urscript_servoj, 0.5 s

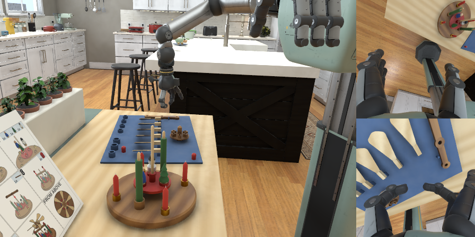R joints 97 80 -125 99 -66 -3 -122, 380 -527 107, -7 -2 -100, -65 -76 6, 29, tips 0 -25 129, 23 102 129, 0 22 131, -23 102 129. L joints 161 47 -139 121 -79 42 -122, 417 299 479, 0 0 -100, 0 -100 0, 126, tips 0 76 145, 23 -74 147, 0 -74 147, -23 -74 147. Torso joints 823. Base. Camera 683 680 493, -26 -90 -34, -96 27 3
servoj([1.6961, 1.3982, -2.1796, 1.7216, -1.1605, -0.0496, -2.1263]) # right
rq_move(196) # right
set_thumb([0.000, -0.025, 0.129]) # right
set_index([0.023, 0.102, 0.129]) # right
set_middle([0.000, 0.022, 0.131]) # right
set_ring([-0.023, 0.102, 0.129]) # right
servoj([2.8176, 0.8125, -2.4191, 2.1074, -1.3703, 0.7357, -2.1260]) # left
rq_move(0) # left
set_thumb([0.000, 0.076, 0.145]) # left
set_index([0.023, -0.074, 0.147]) # left
set_middle([0.000, -0.074, 0.147]) # left
set_ring([-0.023, -0.074, 0.147]) # left
set_torso([0.823])
set_base([0.000, 0.000, 0.0000])

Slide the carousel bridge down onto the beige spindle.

servoj([1.5662, 1.4218, -2.2366, 1.4499, -0.9251, 0.0129, -2.8093]) # right
rq_move(198) # right
set_thumb([0.000, -0.023, 0.129]) # right
servoj([2.8153, 0.8113, -2.4202, 2.1049, -1.3694, 0.7347, -2.1276]) # left
set_base([0.000, 0.000, -0.0002])
